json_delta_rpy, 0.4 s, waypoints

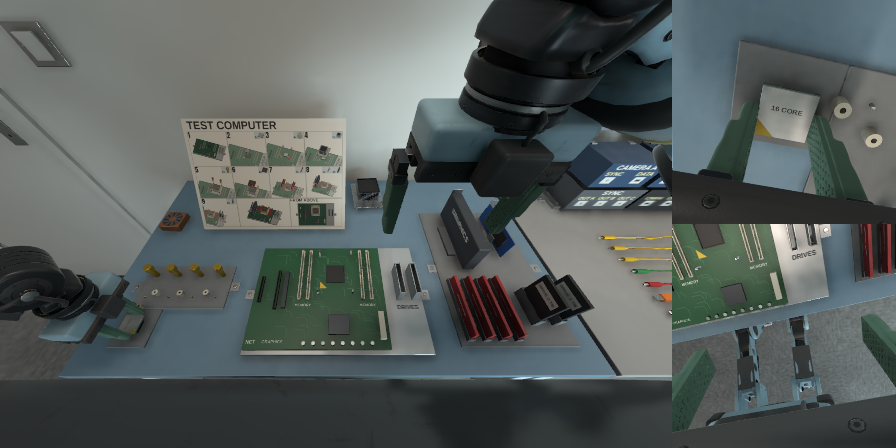R 345 -120 333, 0 0 -100, 0 -100 0, 110. L 324 436 28, 0 -1 -100, 100 -1 0, 38. Base. Head 0 50. Camera 181 0 524, 64 0 -77, 0 -100 0

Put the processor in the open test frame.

{"right": {"position": {"x": -0.1, "y": -0.2, "z": 0.1}}, "left": {"position": {"x": 10.3, "y": -41.3, "z": 38.0}, "rotation": {"roll": 0.5, "pitch": -0.1, "yaw": -13.8}, "grip": 0.26}, "base": {"forward": -0.1, "left": 0.0, "turn_left": 0.0}, "head": {"pan": 0.1, "tilt": 0.0}}
